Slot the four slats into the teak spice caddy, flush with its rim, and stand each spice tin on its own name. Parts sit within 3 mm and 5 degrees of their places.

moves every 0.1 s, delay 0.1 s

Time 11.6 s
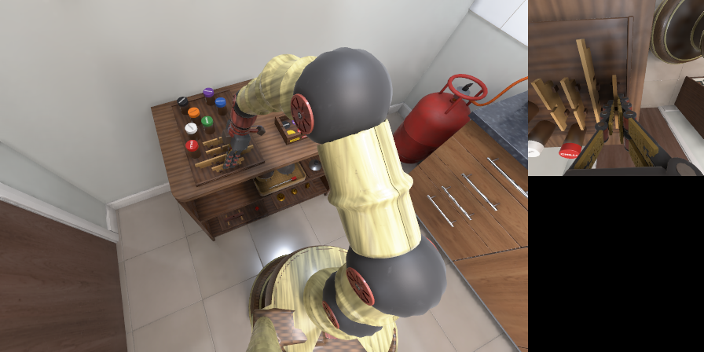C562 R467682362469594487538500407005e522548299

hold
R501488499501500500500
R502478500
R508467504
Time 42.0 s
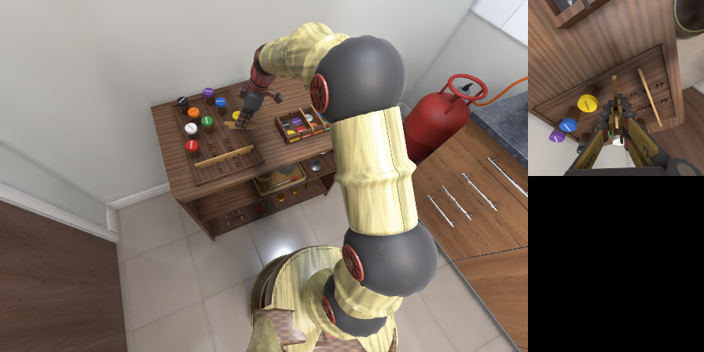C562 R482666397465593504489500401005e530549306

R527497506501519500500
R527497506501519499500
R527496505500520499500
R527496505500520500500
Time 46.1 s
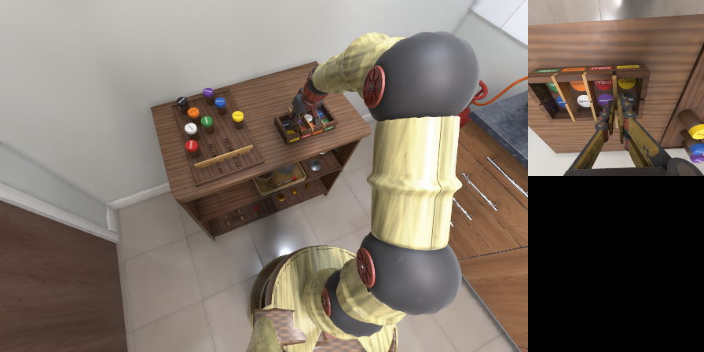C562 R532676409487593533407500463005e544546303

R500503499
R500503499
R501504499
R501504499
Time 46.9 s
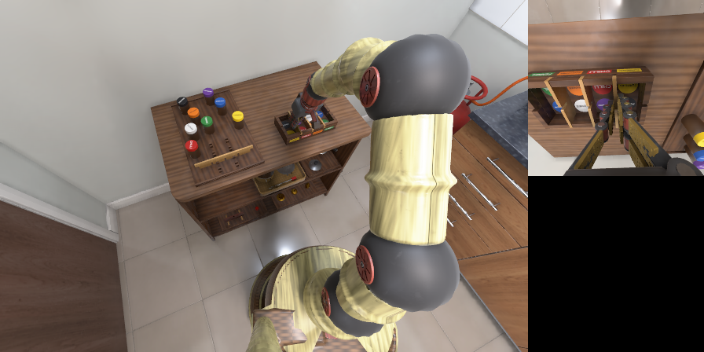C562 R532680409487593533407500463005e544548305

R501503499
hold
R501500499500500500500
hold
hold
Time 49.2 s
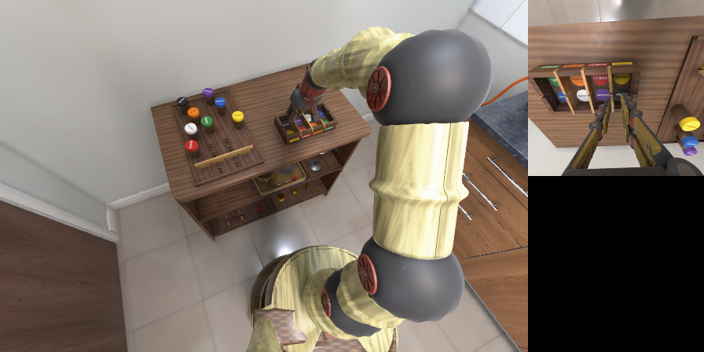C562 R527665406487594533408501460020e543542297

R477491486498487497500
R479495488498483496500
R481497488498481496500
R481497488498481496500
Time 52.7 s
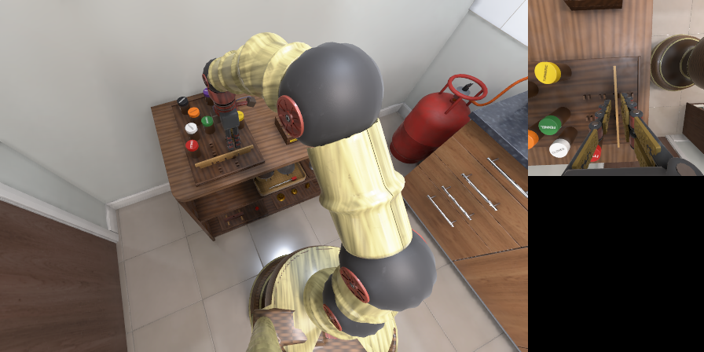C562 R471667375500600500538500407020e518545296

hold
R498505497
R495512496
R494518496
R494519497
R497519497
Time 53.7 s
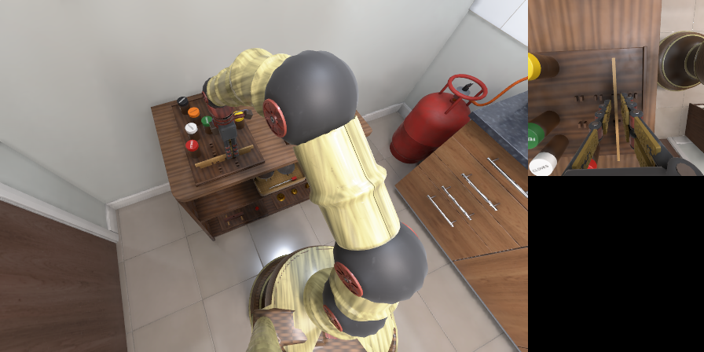C562 R469680374500600500538500407020e514550301

hold
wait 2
R501498499500500500480
hold
hold
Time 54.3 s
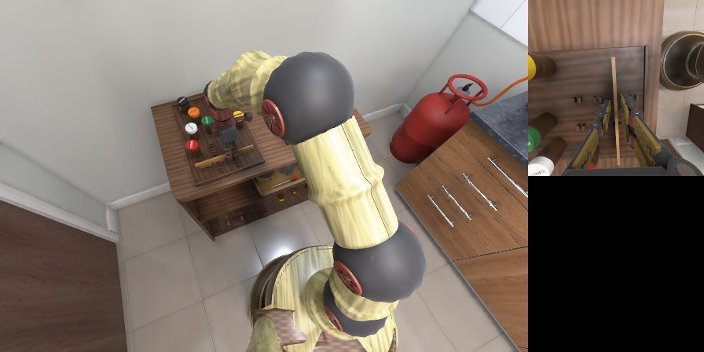C562 R469681374500600500538500407020e513550301

hold
hold
hold
hold
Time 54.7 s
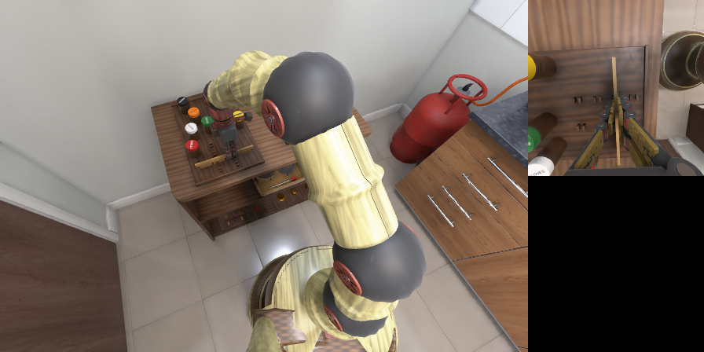C562 R469681374500600500538500407005e513550301

hold
hold
hold
hold
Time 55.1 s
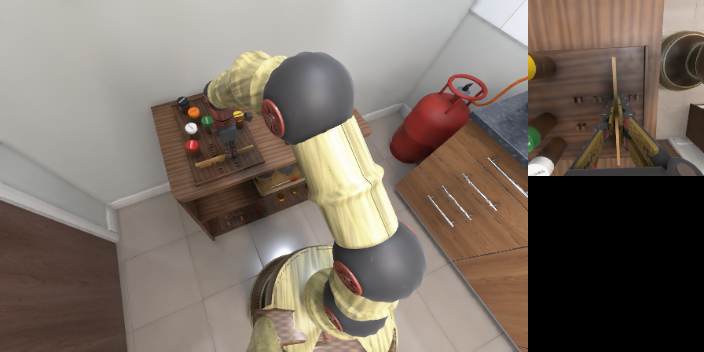C562 R469681374500600500538500407005e513550301

hold
R501488499
R502478500
R508467503
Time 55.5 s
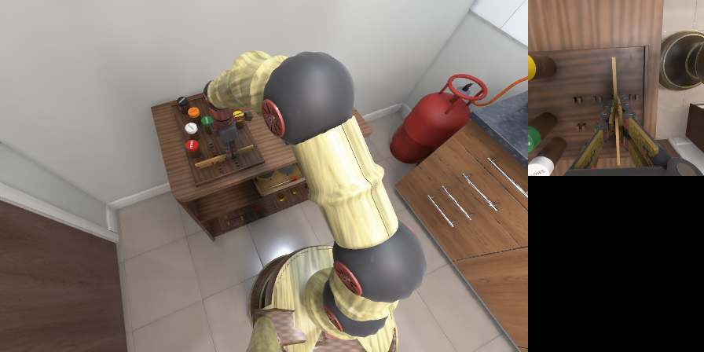C562 R469677374500600500538500407005e515548299

R516464508
R528471514
R538483520500500500500
R545492524
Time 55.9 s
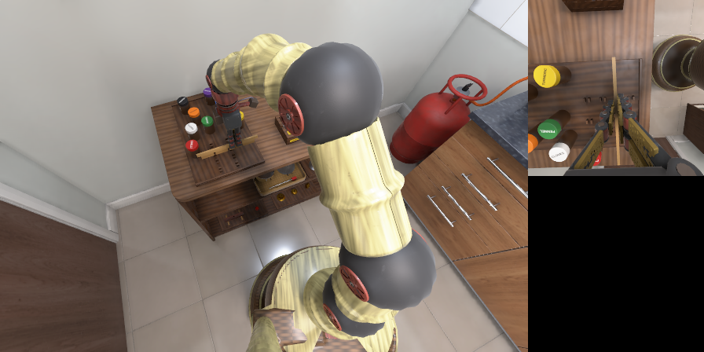C562 R477667378500600500538500407005e521545298

R548494525
R549496524
R549496525
R549496525
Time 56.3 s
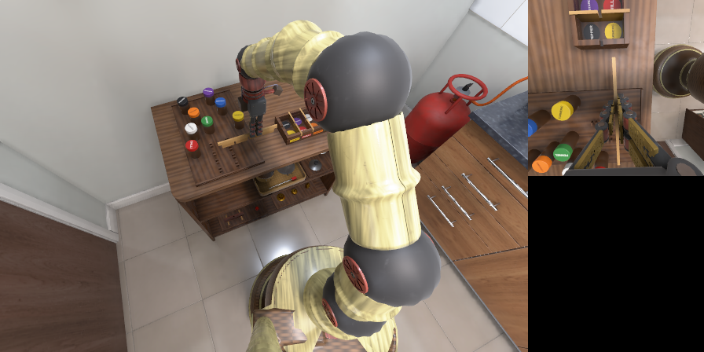C562 R497665389499600500538500407005e528545302

R549496525
R549496525
R548496525
R548495525
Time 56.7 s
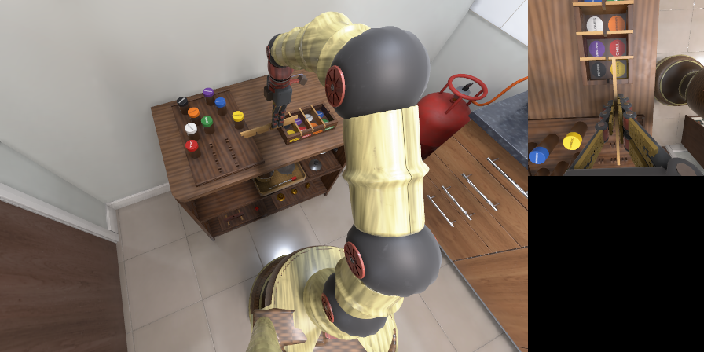C562 R519664401499600500538500407005e536547308

R548497524
R547496524501501500500
R544497523
R536497518
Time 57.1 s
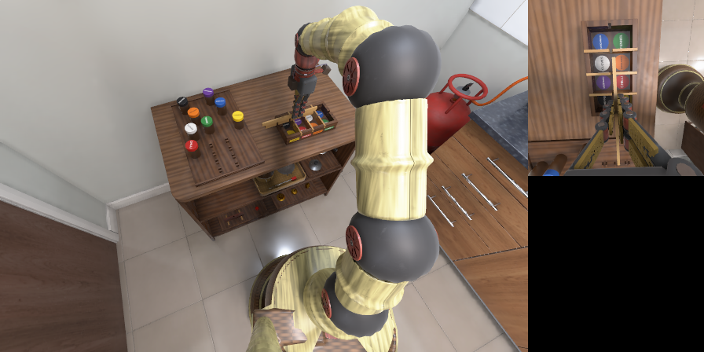C562 R539663411499600500537501407005e543551314

R528500514501500499500
R522504510
R519507509
R514512506
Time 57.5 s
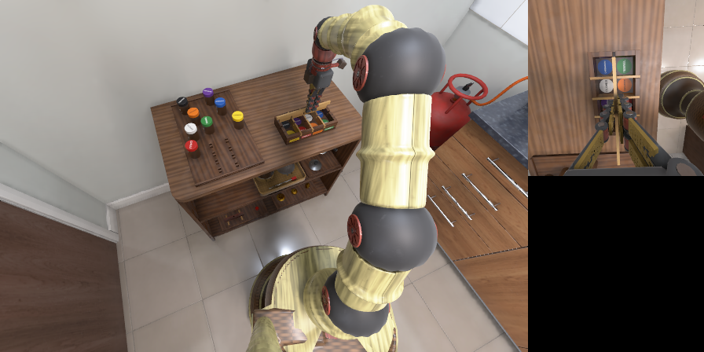C562 R549665416499600500537501407005e547554319

R508513503
R503508500
R501501499
hold
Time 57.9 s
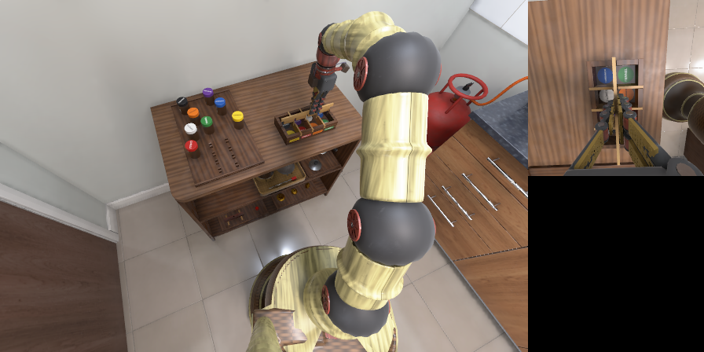C562 R551669417500600501537501407005e548556320

hold
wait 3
R500498499
hold
hold
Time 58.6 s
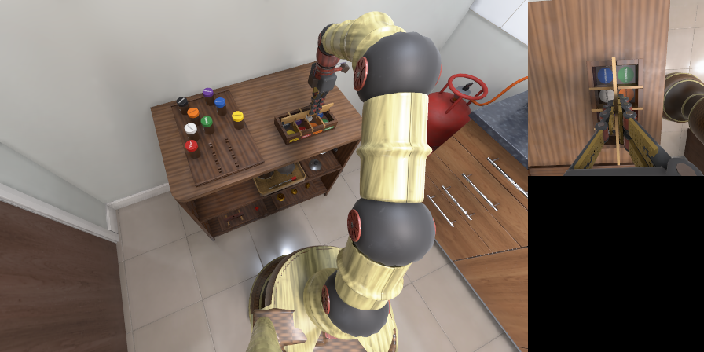C562 R551669417500600501537501407005e548556320

hold
R501500499
R501501498500500501500
R501503497
R501503498500500501500
R501504499
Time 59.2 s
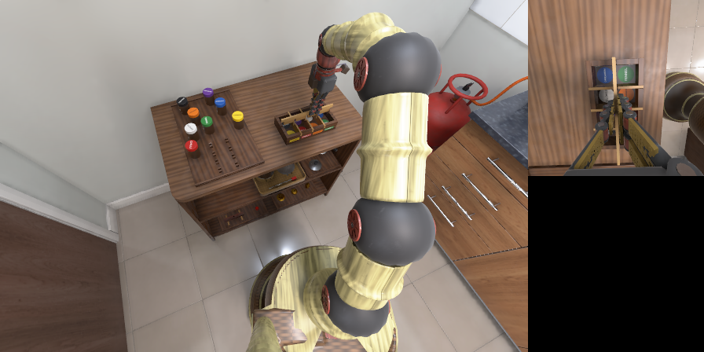C562 R551671417499600501537501407005e548556321

R501504499
R501504499
R501503499
R501503499
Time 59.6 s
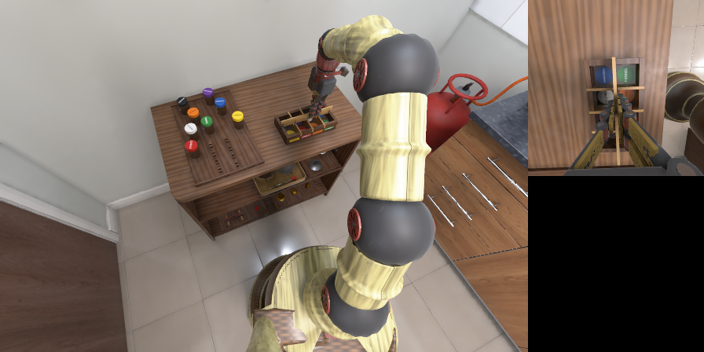C562 R551673417498600501537501407005e548557321

R501504499
R501504499
R500504499
R500503499
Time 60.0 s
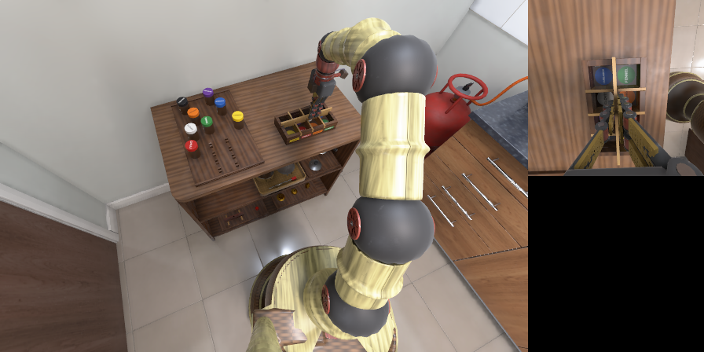C562 R551675417498600501537501407005e548558322

R500504498
R501504499
R501504499
R501504499
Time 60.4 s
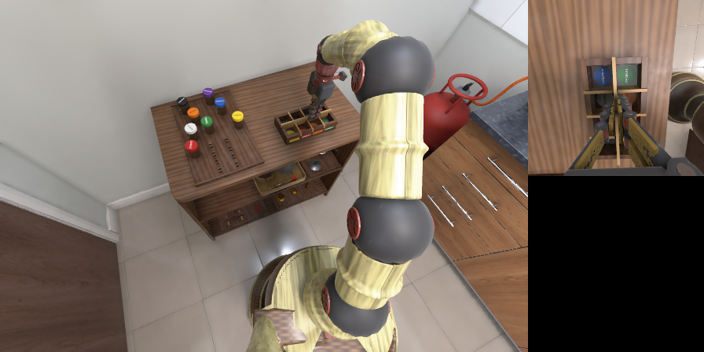C562 R551678417498600501537501407005e548559323

R500504499
R500504499
R501503499
R501502498
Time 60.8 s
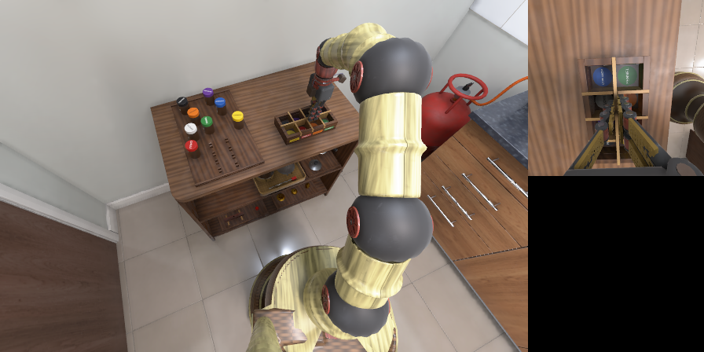C562 R551680417499600501537501407005e548560324

hold
hold
R501498499500500500500
hold
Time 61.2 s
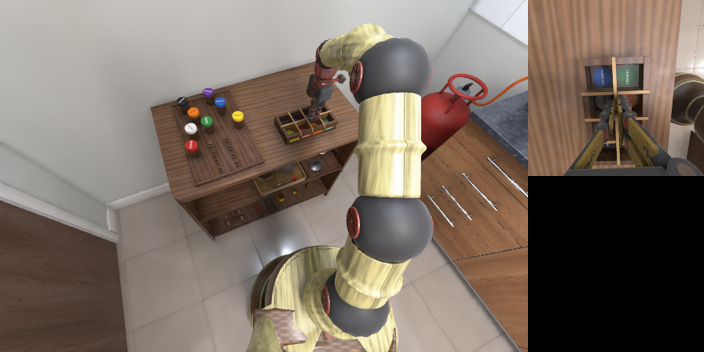C562 R551680417500600501537501407005e548560323

hold
hold
R500499499500500500514
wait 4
R501498499
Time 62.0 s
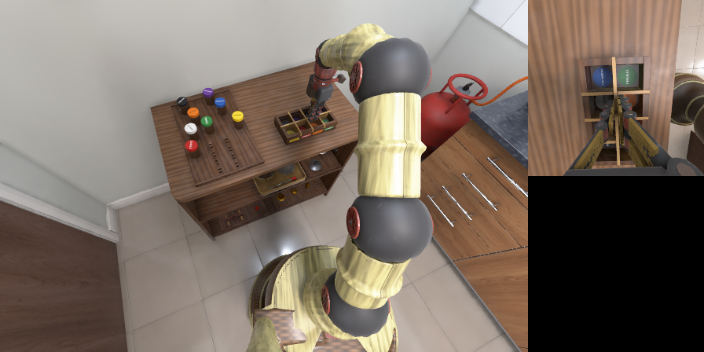C562 R551680417499600501537501407013e548560323

hold
hold
hold
hold
R500490499500500501536
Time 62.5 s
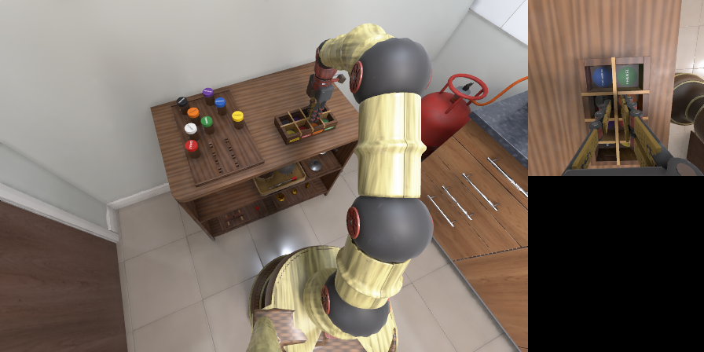C562 R551680417499600501537501407020e548560323

R500480499
R497467498
R491461497
R478464497500501501500
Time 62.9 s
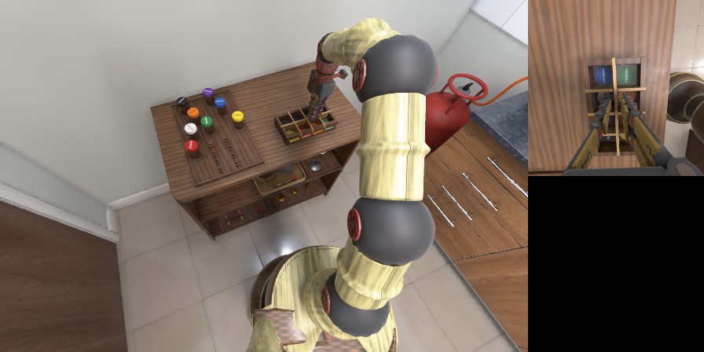C562 R549668416499600501537502407024e547555319

R466475496499504502500
R457487495500510503500
R453494495501515505500
R452497493501517506500
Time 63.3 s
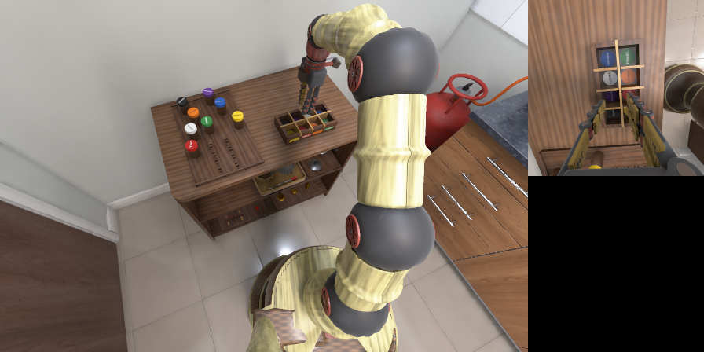C562 R532662415495600502524503403056e542552316

R453497493501518507500
R453496494501518507500
R453497494501518507500
R453498494501518507500
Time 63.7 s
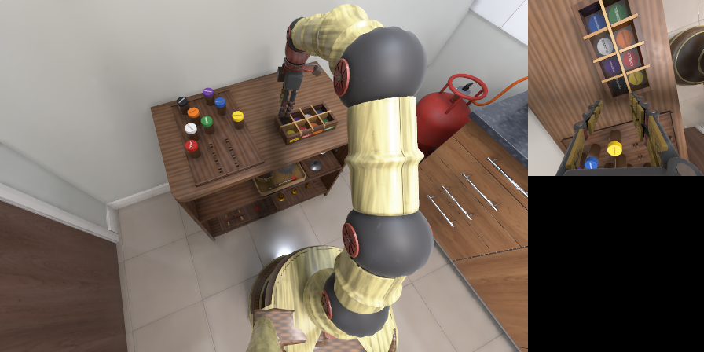C562 R512661413487599506498506400056e536550313

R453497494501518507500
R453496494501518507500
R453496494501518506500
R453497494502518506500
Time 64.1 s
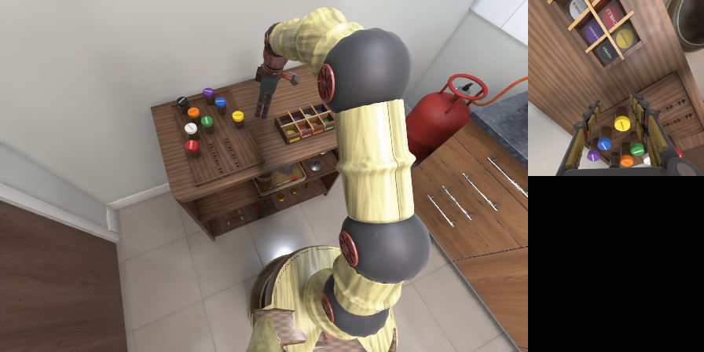C562 R494661411482598511475506403056e529549310

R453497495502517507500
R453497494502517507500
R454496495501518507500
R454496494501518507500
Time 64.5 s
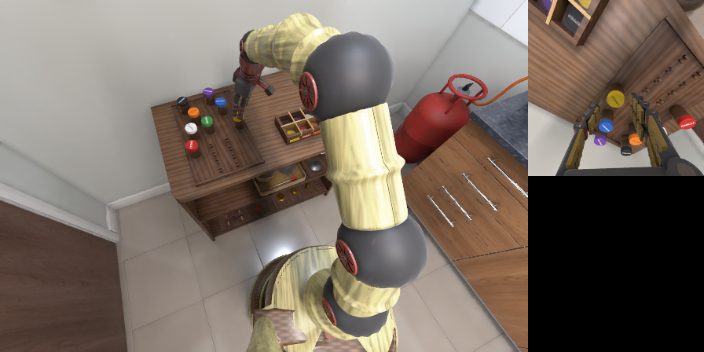C562 R472660409477595519447504415056e523549307

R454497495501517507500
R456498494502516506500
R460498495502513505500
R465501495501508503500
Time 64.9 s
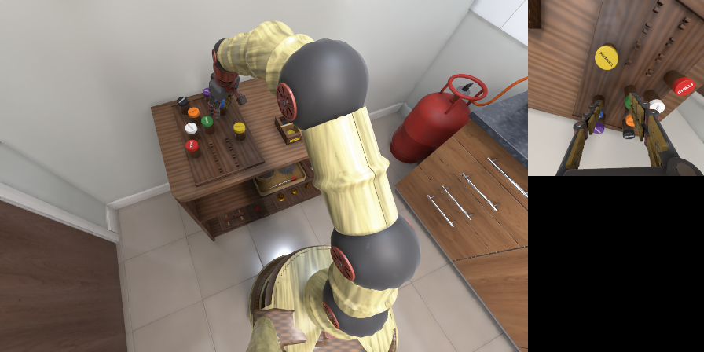C562 R455660408475593526430501428056e516550305

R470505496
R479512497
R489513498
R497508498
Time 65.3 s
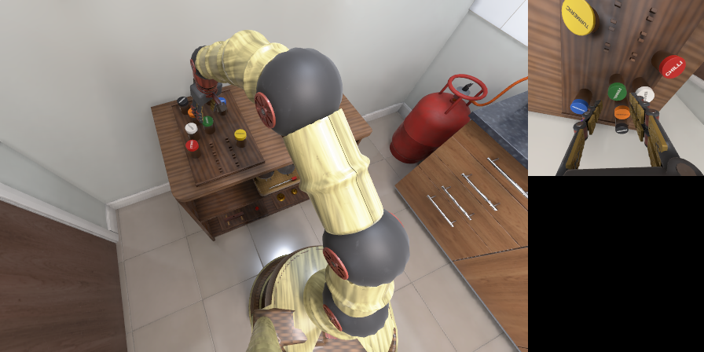C562 R444664407475593528427501432056e510553307

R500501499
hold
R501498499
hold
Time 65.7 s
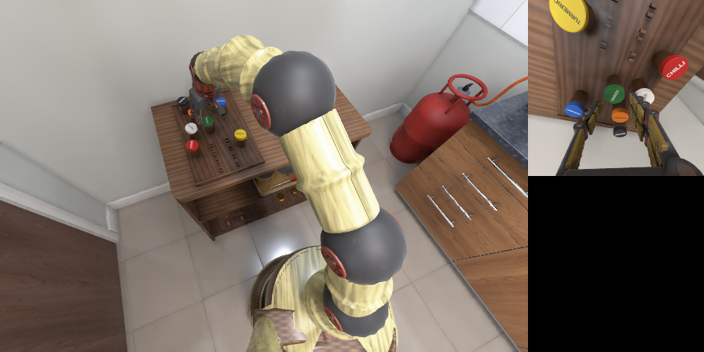C562 R443665407474593528427500432056e510554307

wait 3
R502503499500505500500
R503509500499509500500
R503514499499507500500
R502514500500503500500
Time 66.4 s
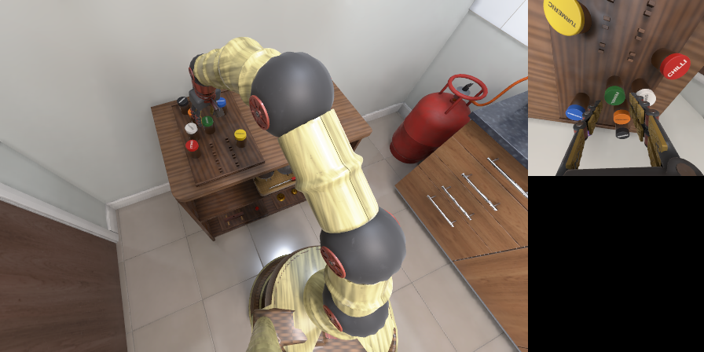C562 R443669407477593529422500438056e509555308

R502513499500501500500
R502510499
hold
R501500499
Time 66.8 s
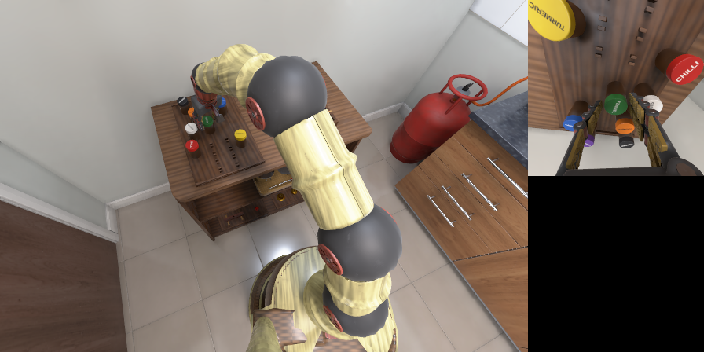C562 R444674407477593529421500439056e508557309

hold
hold
R501498499500500500481
hold
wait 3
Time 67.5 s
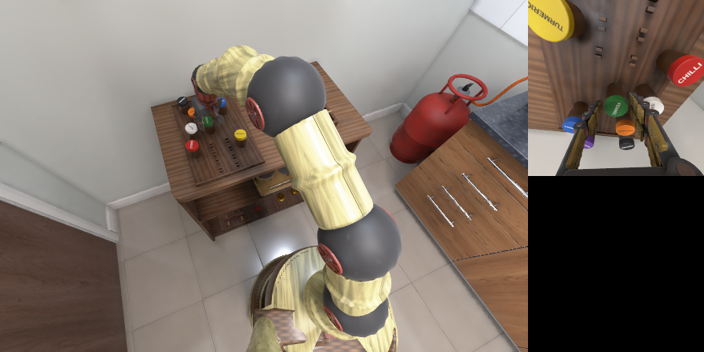C562 R444674407477593529421500439054e508557309

hold
hold
hold
hold
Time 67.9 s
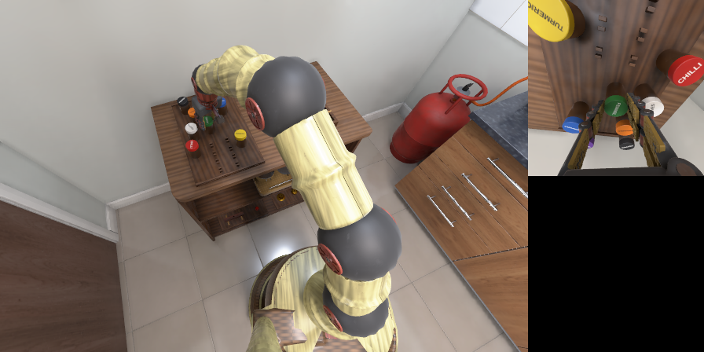C562 R444674407477593529421500439044e508557309

R501498499501500500492
hold
hold
hold
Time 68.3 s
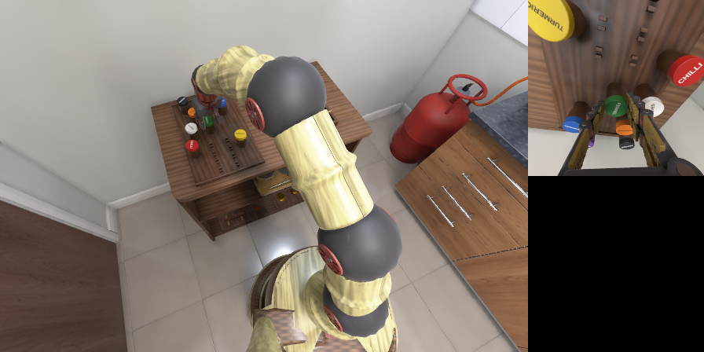C562 R444674407477593530421500439044e508557309

hold
hold
hold
R501488499
R503477499
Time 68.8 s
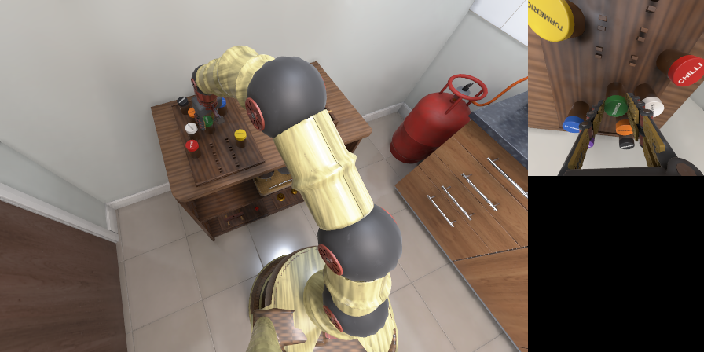C562 R444673406478593529421500439043e508556308

R510464500
R521462500
R535470502499503501500
R547484503499506500500
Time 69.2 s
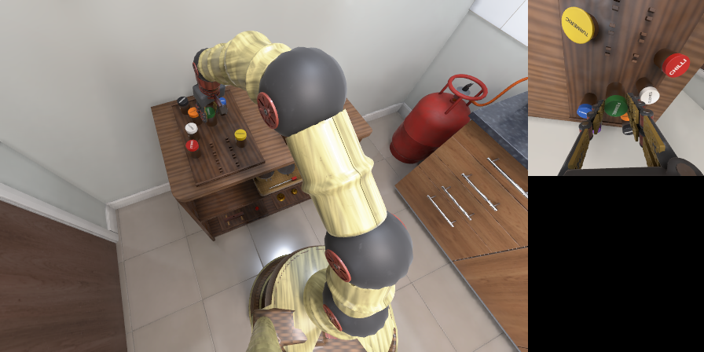C562 R455659407477593530419499441043e515550304

R554494504500509500500
R556496504500511500500
R558496503500512500500
R558496503500513499500
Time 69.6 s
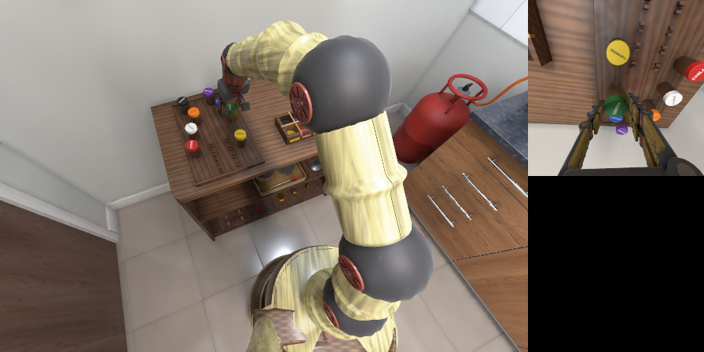C562 R478658409482593533411499454043e524545300

R558496503500513499500
R558496503500512499500
R558496503500512500500
R558497503500513500500
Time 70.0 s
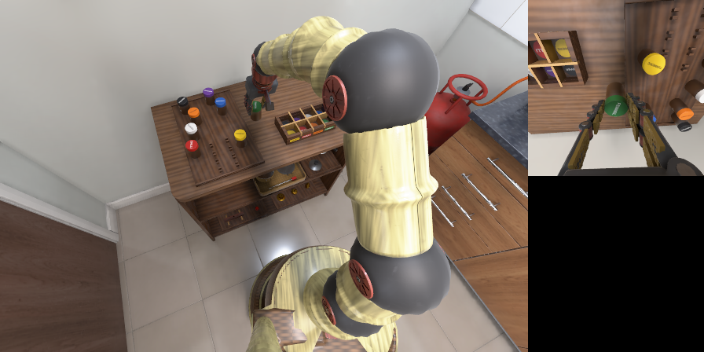C562 R499658410487593535405498469043e532542297

R557496504500513500500
R557497503499513499500
R558496503499512499500
R558496504500512499500
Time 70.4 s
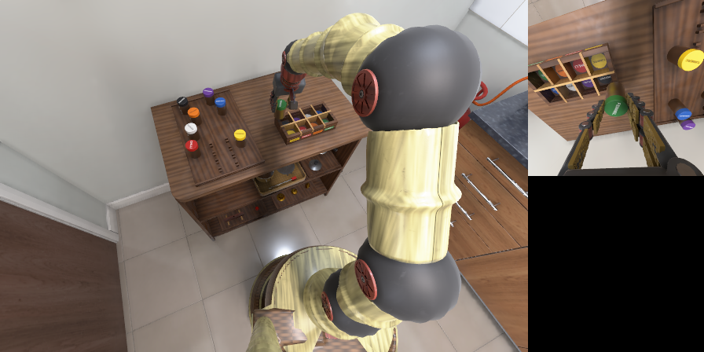C562 R522657412493593536401498486043e540541296

R558496504500512500500
R558497503500513500500
R556497503500512499500
R552496503500511499500
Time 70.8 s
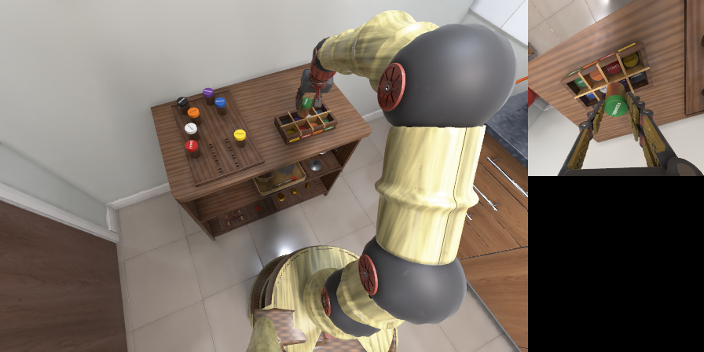C562 R549656413500593537400498505043e546540296

R542497503500508499500
R534499502501505499500
R527504501
R523508501
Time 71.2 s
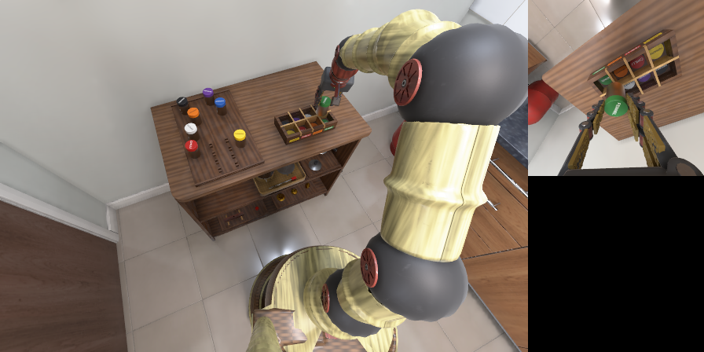C562 R562658414503593537401498512043e551541297

R516512501500500500500
R509513500
R503509499
hold
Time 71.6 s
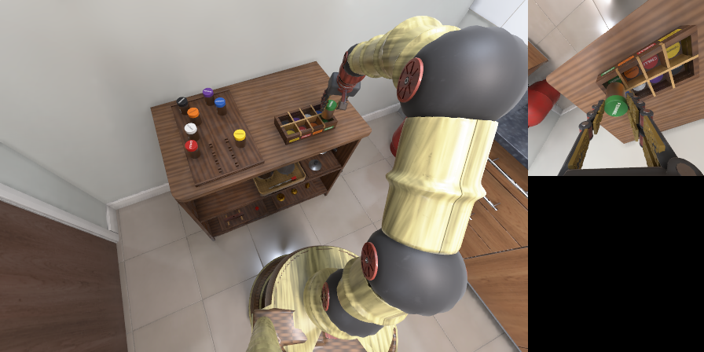C562 R566663415502593537401498512043e553543300

hold
hold
hold
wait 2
R501499499
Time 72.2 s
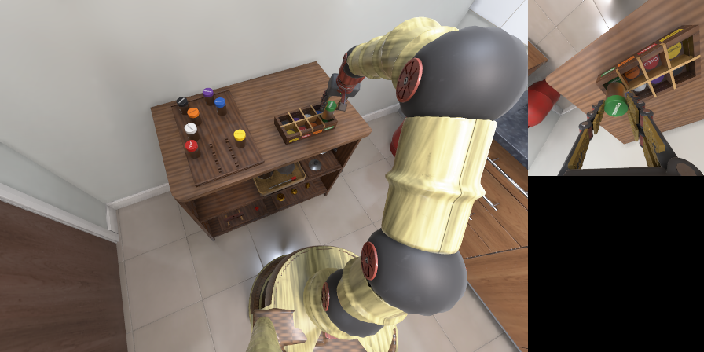C562 R566662415503593537401498512043e553543300

R501501499499500499500
R500504499
R500504500500500499500
R500504499
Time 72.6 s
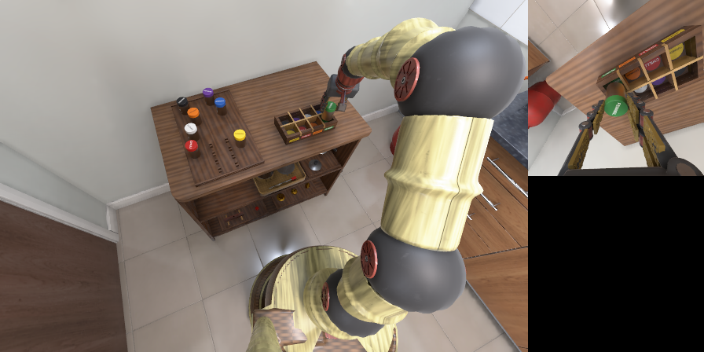C562 R566664415504593536401499512043e552544301

R500504498
R500504498
R500504499
R500504499
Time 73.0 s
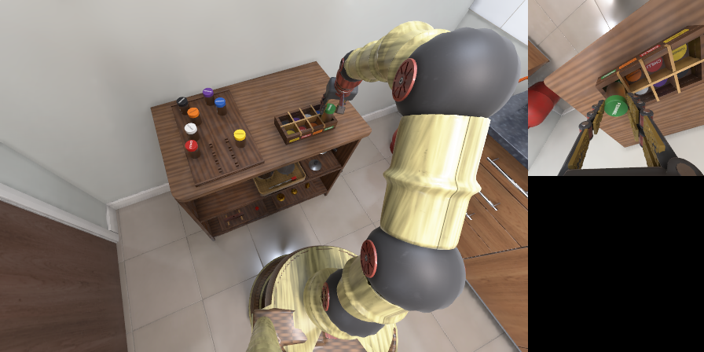C562 R566667415504593536401499512043e552545302

R500504499
R501504499
R501504499
R500504499
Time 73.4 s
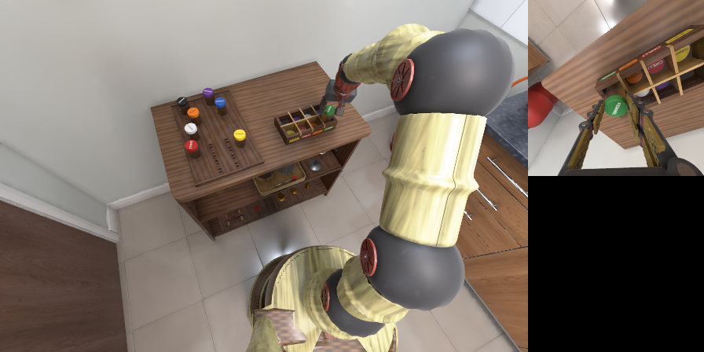C562 R566669415504593536401499512043e553546303

R500504499
R500504499
R501504499
R500504499
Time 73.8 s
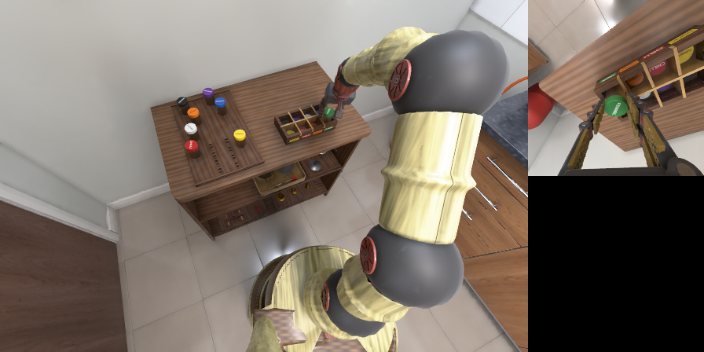C562 R566672415504593536401499512043e553547304

R500504499
R500502499
hold
hold
R501500499500500500512
